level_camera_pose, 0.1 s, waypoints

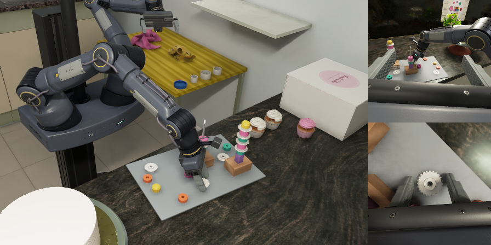R 107 763 779, 38 92 -7, -18 0 -98, 54. L -60 435 1219, 17 7 -98, -99 1 -17, 110. Camera 786, 3 57 82, 100 -6 0
R527691445538592493482500402054 L485609555517507402401501483110

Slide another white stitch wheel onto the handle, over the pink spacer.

R527691445539592493482500402014
